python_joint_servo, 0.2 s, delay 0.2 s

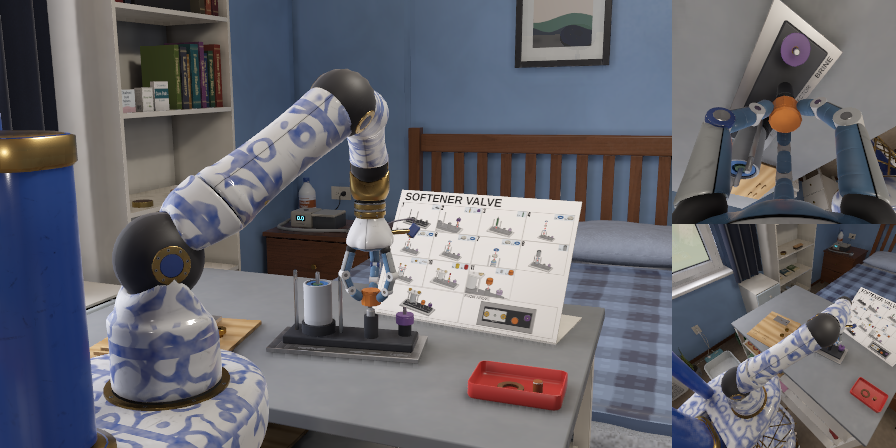R joints 36 53 48 81 -42 64 -172, 600 -64 119, 0 0 -100, -98 -19 0, 31, tips 0 -22 146, 21 13 146, -20 12 146. Torso joints 565. Base. Camera -643 -573 510, 89 42 -19, 42 -91 -2
arm.servo_j([0.623, 0.929, 0.846, 1.422, -0.729, 1.120, -2.994])
arm.gripper.move(0.031)
arm.move_thumb(0.000, -0.022, 0.146)
arm.move_index(0.021, 0.013, 0.146)
arm.move_middle(-0.020, 0.012, 0.146)
torso.move(0.565)
base.move(0.000, 0.000, 0.000)

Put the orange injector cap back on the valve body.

arm.servo_j([0.624, 0.930, 0.843, 1.429, -0.733, 1.109, -2.989])
arm.gripper.move(0.016)
arm.move_thumb(0.000, -0.006, 0.139)
arm.move_index(0.001, 0.001, 0.135)
arm.move_middle(0.001, -0.001, 0.135)
